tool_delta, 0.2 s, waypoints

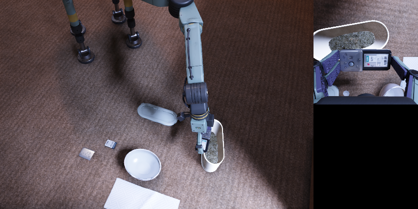R 168 884 419, 20 95 -22, -30 -16 -94, 105. Camera 1039, -1 83 55, 100 2 0

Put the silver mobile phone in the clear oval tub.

R531480508509494488491
